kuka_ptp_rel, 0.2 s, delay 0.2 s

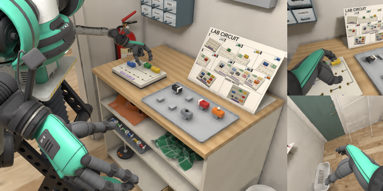R joints -8 17 57 140 48 -91 69, 347 -446 424, 71 48 -51, 43 -87 -23, 96, tips 15 -12 123, 21 106 124, 4 106 125, -13 107 122, -28 104 102. L joints -46 27 38 104 64 -30 20, 284 528 115, 41 -33 -85, -68 -73 -5, 60, tips 15 -9 124, 23 -84 125, 7 -84 126, -10 -40 64, -21 -39 59. Torso joints 406. Base. Camera 434 -776 766, -10 83 -56, 99 11 -2

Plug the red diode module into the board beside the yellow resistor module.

R: PTP_REL {A1 -0.14, A2 -0.21, A3 0.00, A4 0.03, A5 -0.04, A6 0.15, A7 -0.15}
L: PTP_REL {A1 6.62, A2 -2.94, A3 -4.58, A4 1.20, A5 -10.82, A6 -3.58, A7 5.99}
L: GRIP(60.9)
SET_torso({t1 1.1})
